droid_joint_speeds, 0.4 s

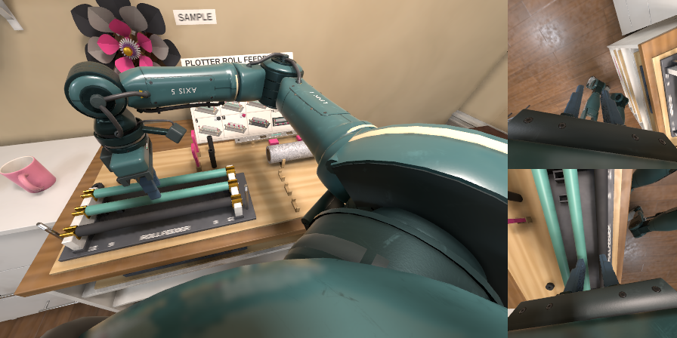R joints 92 30 -83 106 -86 96 9, 419 -82 986, 0 2 -100, -92 38 0, 27. L joints 103 79 -79 124 -74 108 68, 331 331 1051, 0 0 -100, 34 -94 0, 32. Torso joints 366. Base. Head -45 45. Camera 87 -57 1296, 50 -50 -71, -71 -71 0

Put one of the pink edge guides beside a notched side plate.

[-0.03, 0.26, 0.02, -0.54, -0.10, 0.08, -2.20, 0.80, 0.00, 0.00, 0.00, 0.00, 0.00, 0.00, 0.00, 0.71, 0.000, 0.000, 0.000, 0.000, 0.00, 0.00]
